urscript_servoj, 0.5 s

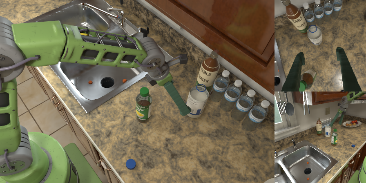R joints 16 13 108 0 35 0, 661 -164 232, 40 -11 -91, -27 -96 0, 120. Torso joints 16. Camera 196 -503 1050, 36 45 -82, 78 -63 0
servoj([0.2719, 0.2209, 1.8840, 0.0017, 0.6110, 0.0008])
rq_move(36)
set_torso([0.016])

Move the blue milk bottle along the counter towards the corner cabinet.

servoj([0.2570, 0.3832, 1.8055, -0.0071, 0.5196, 0.0125])
